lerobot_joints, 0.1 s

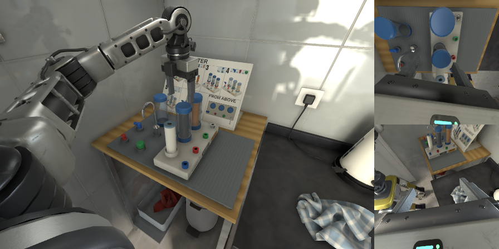R joints 60 60 -24 108 -56 90 -40, 387 -192 1177, 5 80 -59, 100 0 7, 110. L joints 92 63 -71 86 -93 108 21, 469 395 1083, 6 1 -100, -2 -100 -1, 78. Torso joints 421. Base. Head 41 35. Camera 107 57 1311, 62 53 -58, 65 -76 0
{"right_j1.pos": 59.9, "right_j2.pos": 60.3, "right_j3.pos": -24.2, "right_j4.pos": 108.1, "right_j5.pos": -56.3, "right_j6.pos": 89.5, "right_j7.pos": -39.9, "right_grip.pos": 100, "left_j1.pos": 92.0, "left_j2.pos": 63.0, "left_j3.pos": -70.6, "left_j4.pos": 86.0, "left_j5.pos": -92.7, "left_j6.pos": 108.3, "left_j7.pos": 21.0, "left_grip.pos": 71, "t1.pos": 421.3, "forward.pos": 0.0, "left.pos": 0.0, "turn_left.pos": 0.0, "pan.pos": 40.5, "tilt.pos": 35.3}

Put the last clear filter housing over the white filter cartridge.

{"right_j1.pos": 59.9, "right_j2.pos": 60.3, "right_j3.pos": -24.2, "right_j4.pos": 108.0, "right_j5.pos": -56.3, "right_j6.pos": 89.6, "right_j7.pos": -39.9, "right_grip.pos": 100, "left_j1.pos": 91.4, "left_j2.pos": 67.9, "left_j3.pos": -69.5, "left_j4.pos": 88.9, "left_j5.pos": -95.9, "left_j6.pos": 103.9, "left_j7.pos": 23.5, "left_grip.pos": 71, "t1.pos": 421.2, "forward.pos": 0.0, "left.pos": 0.0, "turn_left.pos": 0.0, "pan.pos": 40.5, "tilt.pos": 35.3}
